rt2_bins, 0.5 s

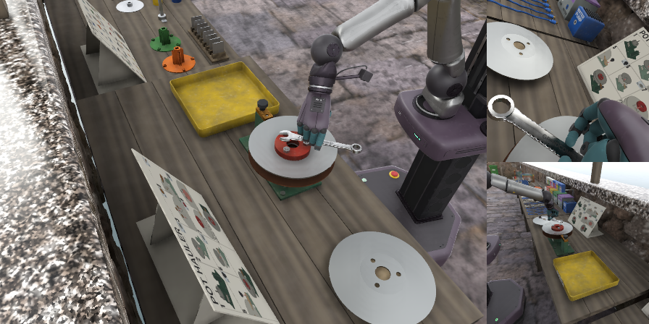R 556 187 952, -6 0 -100, 48 88 -3, 5, tips 18 30 107, 19 58 109, 7 44 66, -10 42 59, -21 40 53. Base. Camera 917 863 1674, -16 -66 -73, -97 22 1

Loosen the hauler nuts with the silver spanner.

0 135 165 127 126 130 57 255 128 128 128 128 128 128 128 128 128 128 128 128 128 128 128 128 128 128
